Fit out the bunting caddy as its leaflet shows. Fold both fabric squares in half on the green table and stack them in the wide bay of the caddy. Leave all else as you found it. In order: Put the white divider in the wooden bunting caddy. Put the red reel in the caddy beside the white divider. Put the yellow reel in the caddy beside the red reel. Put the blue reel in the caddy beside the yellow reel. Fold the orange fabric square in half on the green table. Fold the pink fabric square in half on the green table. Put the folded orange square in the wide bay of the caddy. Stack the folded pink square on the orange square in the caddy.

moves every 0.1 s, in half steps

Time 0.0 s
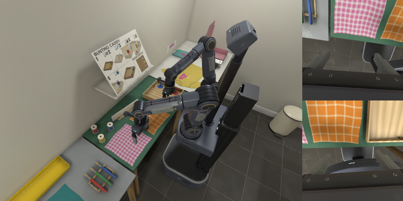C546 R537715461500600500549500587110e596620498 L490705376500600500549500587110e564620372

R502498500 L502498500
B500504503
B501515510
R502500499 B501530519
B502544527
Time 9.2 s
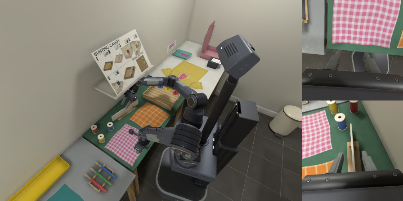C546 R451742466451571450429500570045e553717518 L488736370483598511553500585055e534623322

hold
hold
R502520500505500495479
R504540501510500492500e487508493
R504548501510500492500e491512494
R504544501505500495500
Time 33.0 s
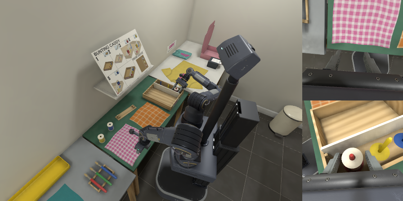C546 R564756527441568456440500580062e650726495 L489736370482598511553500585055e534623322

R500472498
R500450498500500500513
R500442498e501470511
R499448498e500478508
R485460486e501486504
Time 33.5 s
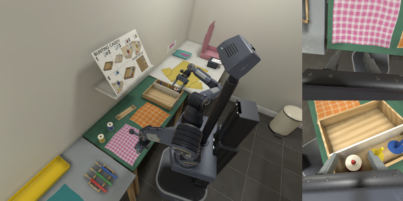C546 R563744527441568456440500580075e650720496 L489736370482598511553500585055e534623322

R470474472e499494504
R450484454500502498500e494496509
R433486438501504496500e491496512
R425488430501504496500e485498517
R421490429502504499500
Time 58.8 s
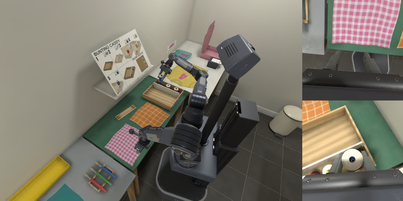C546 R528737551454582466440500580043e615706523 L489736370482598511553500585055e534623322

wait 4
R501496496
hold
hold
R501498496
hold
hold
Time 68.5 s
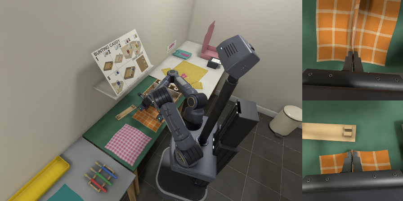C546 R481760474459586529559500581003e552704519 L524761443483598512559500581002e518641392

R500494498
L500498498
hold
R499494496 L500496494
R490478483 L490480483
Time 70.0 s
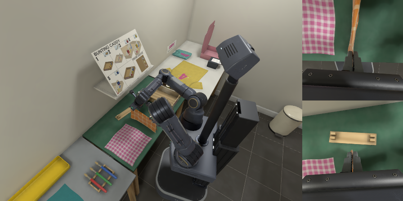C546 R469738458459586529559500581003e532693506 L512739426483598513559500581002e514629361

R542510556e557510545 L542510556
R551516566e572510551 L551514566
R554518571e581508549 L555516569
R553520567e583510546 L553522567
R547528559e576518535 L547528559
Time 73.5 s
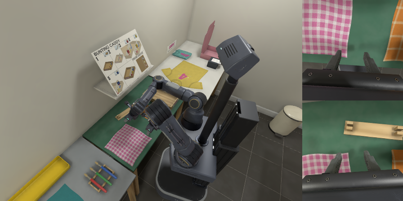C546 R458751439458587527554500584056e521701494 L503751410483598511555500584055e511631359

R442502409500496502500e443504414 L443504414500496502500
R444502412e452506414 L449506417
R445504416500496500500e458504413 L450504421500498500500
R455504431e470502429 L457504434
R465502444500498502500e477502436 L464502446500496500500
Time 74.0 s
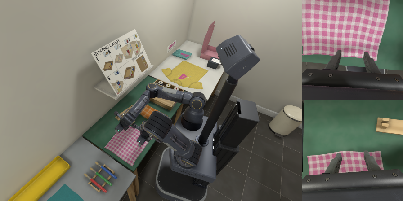C546 R444752417458587527552499585056e508702471 L489753389483598511553499585055e511630342

R475500461500498502500 L476500463
R485500476 L485500476
R491498485 L491500485
R494498490 L494500490
R497498495
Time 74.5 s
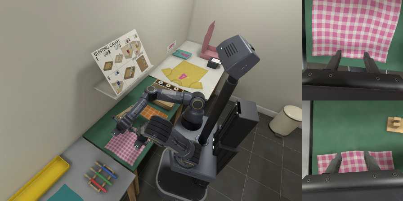C546 R440752411457587526552500586056e506701463 L485753384483598511552499586055e511630337

hold
hold
L502498500
hold
hold
R503500503
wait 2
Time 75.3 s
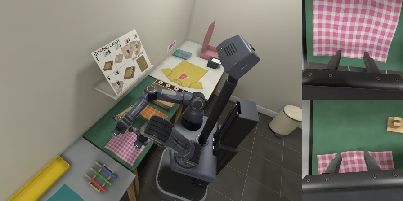C546 R440753411457587526551500586056e506702463 L485753384483598511552500586055e511630337

hold
R501518502500502500500 L500520500500502502500
R503536503500504500500 L500540498500504502500
R503544505e503530503 L500544498
R501538502 L502538499500502500500
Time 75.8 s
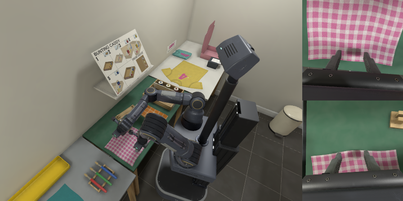C546 R440760412458587527553500585056e506705463 L485761383482598511553500585055e507633343

R502530500 L502530500
R502522499500500502490 L502522500500500500491
R502512500 L502512500
R502504500498500500490 L504504499500500500481
L502504500
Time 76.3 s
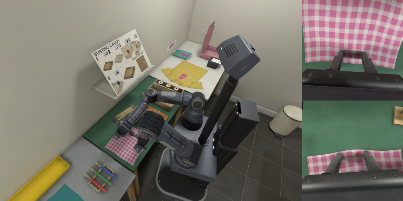C546 R440764412457586526553500585056e506707463 L485764383482598511554500584038e504635347

L500504500500500500490
L500504500500500500490
L502504500500500500490
R500504498500500500490 L502504500500500500490
R502504499500500500490 L500504500500500500490
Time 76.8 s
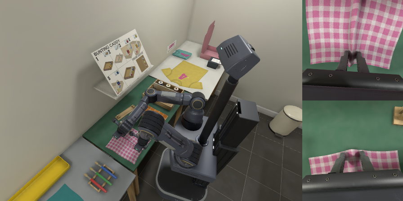C546 R440764412457586527553500585037e506707463 L485764384482598511554500584019e504635347

R502504499500500500490 L500504498500500500490
R500504500498500500490 L500504498500500500491
R500504500498500500490 L500504498500500500495
R502504499498500500490 L500504498498500500495
R502502499500500500491 L500502498498500500495
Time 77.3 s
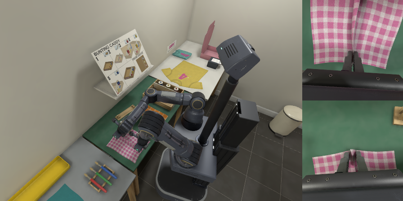C546 R440764412457586527553500585012e506707463 L485764383482598511554500584002e504635347

R502500499500500500491 L502500499
R502500499500500500495 L502500500
R502498499 L502498500
R502494499 L502494500
R502488499 L502488500
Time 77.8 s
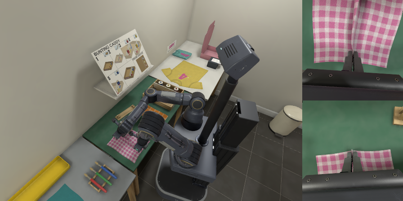C546 R440763412458586527553500585003e506707463 L485764383482598511554500584002e504635347

R502482500 L502482500
R502478500 L502480500
R502484500 L502486500
hold
hold
hold
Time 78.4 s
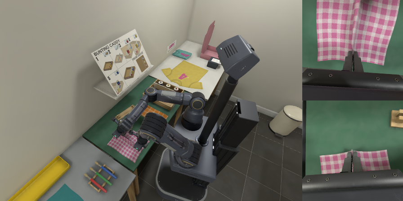C546 R440760412457586527553500585003e506705463 L485760383482598511554500584002e506633343

hold
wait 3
R502468500e501492504 L501470502
R502438500e499474504 L501438502
R502418500e498462501 L504420501
R503416503 L504418501
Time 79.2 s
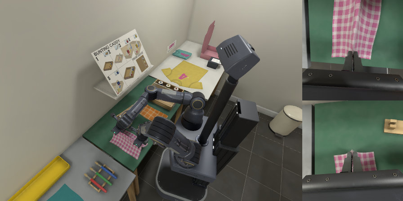C546 R440746412457586527553500585003e506700463 L485747384482598511554500584002e514629335

R506432508 L506432508
R512452517 L512452517
R525478539e513492540 L525478539
R539502559e521512565 L537502559
R548514574 L548514574
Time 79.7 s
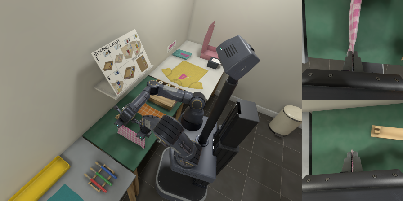C546 R447739422457586527553500585003e509695472 L491740393482598511554500584002e520626334

R550514579 L550516579
R549522576e540516580 L551522575
R545528569e540522570 L547528567e477514577
R539538557e537522559 L539538559
R533544548 L533544549
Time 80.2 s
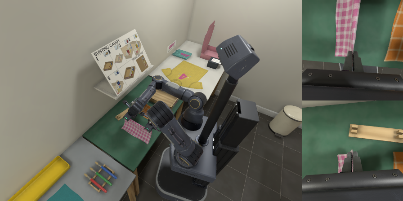C546 R458747440457586527553500585003e519699492 L503748412482598511554501584002e513629355

R526544537 L528544538
R521544530500500500524 L522544528502500500523
R517536521e519526521 L516536520
R511524513 L511522515
R507512506 L506510508
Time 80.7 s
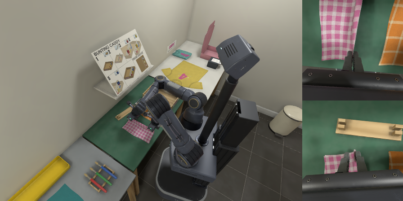C546 R462757447457586527553500585024e525705499 L507758419482598511554500584010e512633371

L502504500
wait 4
L502498499
hold
R499498498 L500498498
L500498498
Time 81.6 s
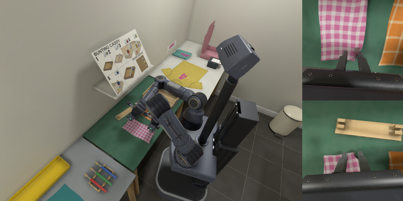C546 R462757447457586527553500585027e525705499 L507758419482598511554500584025e512634372

hold
hold
R517504521 L516504520
R532506543 L531506543
R537482557e551490550 L538482555
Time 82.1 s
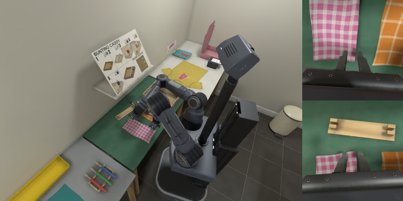C546 R466758453457586527553500585027e529705504 L511758425482598511554500584025e513635376

R541456560500500498514e556478549 L539456559500500500515e510498509
R549450568498502500500e570470557 L547450569
R557462576 L555462576498502501500
R565482584495502503500e610488563 L562482583495502503500
R567504585495502505500e620510557 L562504583493502502500
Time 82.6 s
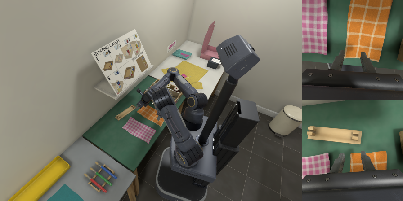C546 R481749473456587524554504584041e551699519 L525750445481598509554503584040e518636385

R565512580495502503500e621514545 L558514581495502503500
R562512575495502503500e621506534 L555514576495502505500
R552510563495502503500e604508520 L547510561
R542508548 L536506546498502501500
R527504532498502501500 L523504531500502502500
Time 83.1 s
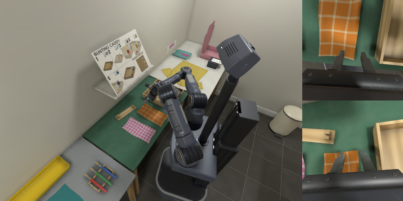C546 R495752491455586522555508583041e580701527 L537753462478598504555509583040e526645403

R516502518 L516504518
R508500508 L506500508
L502498500500500500500
L500498498
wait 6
L499500496
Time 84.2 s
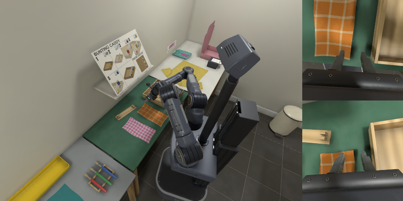C546 R496753493455586521556509583041e585701527 L538753464478597504556509583040e528646405

hold
L500498498
hold
R501508496500502500500 L501508494500502500500
R502526492500506500500 L498528485500506500500
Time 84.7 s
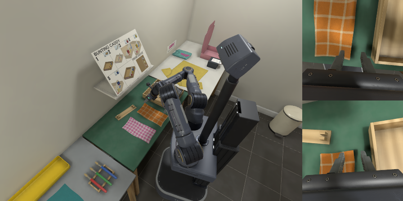C546 R496753493455587522556509582041e584701527 L538754464478597504556509582040e528646405

R502538490502506500500 L494540482500508500500
R502540492502504500500 L496542484
R501534494e497534497 L498534491
R503528497500502500500e502530499 L501528496502502500500
R500516498500502500490e502514500 L501518496502502500490
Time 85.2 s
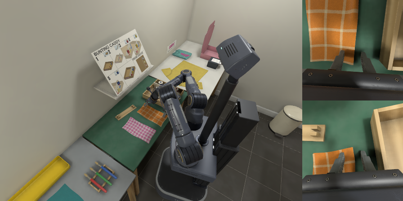C546 R496763491455586524559509580041e583709527 L537764461478597506559509580040e528650408

R496506493 L499508489500500500500
R492506490498500500479 L495506486498500500480
R491506485 L492506484
R488504483498498501484 L488504483498500501488
R486504482 L488504481
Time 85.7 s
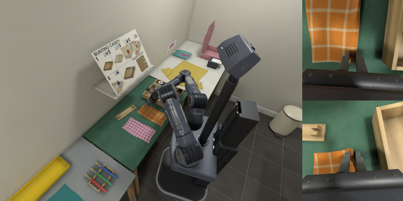C546 R495764490456586524560508580013e580709527 L536764460479597507560508580011e527649407

R489504487498500501494 L490504483498500501495
R491504485498500501494 L490504483498500501495
R495504486 L493504486
R498502491 L497502489
hold
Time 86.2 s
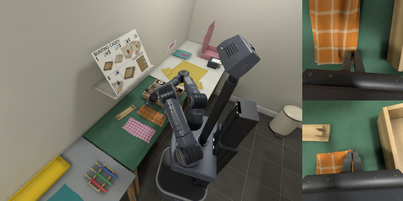C546 R493763488455586524560509580003e577710526 L535764458478597507560508580007e526648406

R500500494 L498500491
R501496494 L498496493
R501492496 L500494494
R500486498 L501488494
R500480498 L501484494
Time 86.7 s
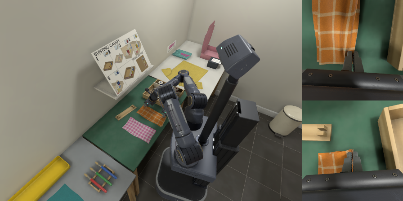C546 R493762487455586523559509580003e577709526 L534762457478597506560509580002e526647405

R500482498 L502484499500500498495
L502490499
R500496498
hold
hold
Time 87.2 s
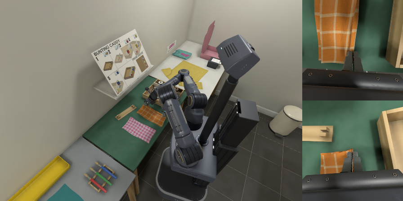C546 R493760487455586523559509580003e577707526 L534760457478597506560508580002e526646404

hold
hold
R499472498502500499500 L499472496e488490483
R497442495505500497500 L498444493503500497500
R496420491507500496500e474448498 L496422491507500496500e489482470
R496412493508500494500e474444496 L498412493507498496500e488458441
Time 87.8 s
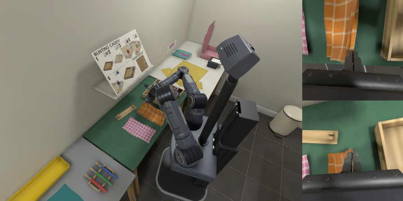C546 R493747486458587526559505580003e573700526 L534748456480598509560505580002e523641397

R500412508508498494500e491442496 L502410509509498496500
R505420528507498496500e515446498 L509420529509498498500
R512436550503496497500e545464503 L517438556507496504500
R518458566499494498500e566488506 L523458574506494508500
R522468578499494498500e575496506 L528468585506494510500
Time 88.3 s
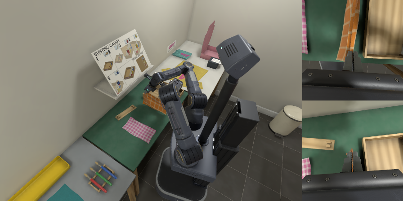C546 R495731499460588527557501582003e581689526 L537731470478596515557501582002e527637394

R520478575500496498500e564498501 L527476583506496508500
R523492574500496498500e560510500 L528492579506496508500
R525512566e558520500 L528512569505498505500
R527530558e552526499 L528530561503498503500
R527544550500500500500e550534498 L528546552
